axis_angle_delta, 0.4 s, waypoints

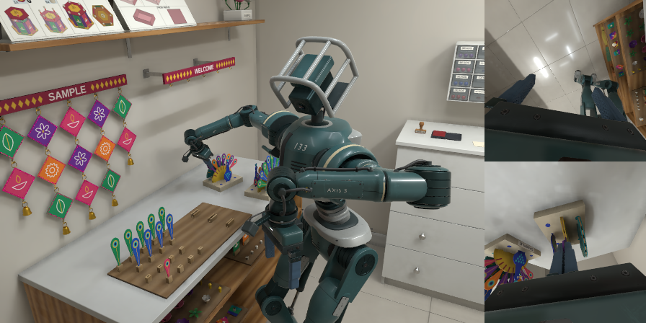R 213 -699 892, -46 -24 -85, 44 -90 1, 1. L 362 408 1081, 0 0 -100, 0 -100 0, 110. Base. Camera 688 1059 1632, -32 -87 -37, -93 36 -3

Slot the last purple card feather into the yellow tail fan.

right position: -0.5 -0.4 -0.8; gripper: 0.0
